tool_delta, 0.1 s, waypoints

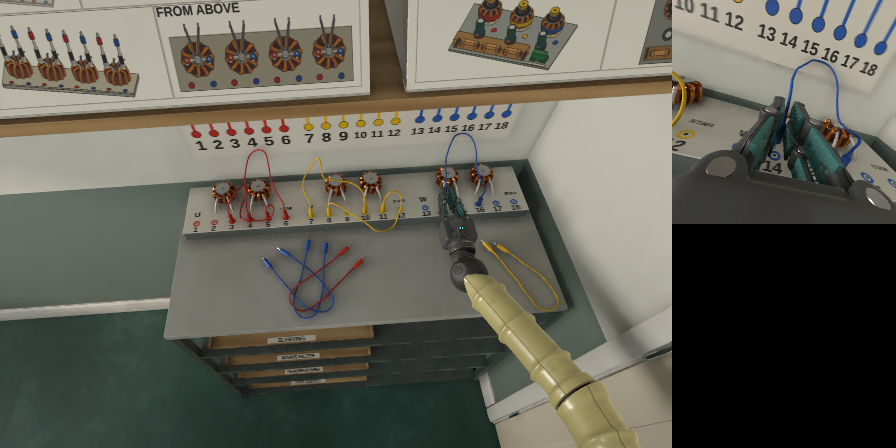R 272 872 647, -7 1 100, 100 0 7, 11. Base. Camera 965, -2 84 54, 100 3 0

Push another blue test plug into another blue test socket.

R498502498500500500497 B500500500
